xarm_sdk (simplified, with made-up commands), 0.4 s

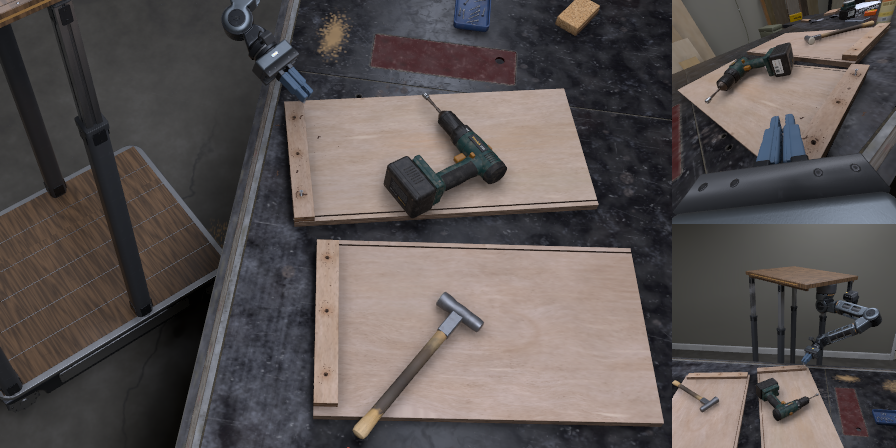R 524 -421 88, 17 -92 -34, -98 -17 -4, 7. Camera -333 -1556 1728, 36 41 -84, 80 -60 4
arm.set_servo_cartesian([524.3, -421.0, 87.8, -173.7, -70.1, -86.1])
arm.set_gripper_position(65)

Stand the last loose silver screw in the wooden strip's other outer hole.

arm.set_servo_cartesian([493.4, -434.3, 82.6, -173.9, -70.1, -86.0])
arm.set_gripper_position(41)
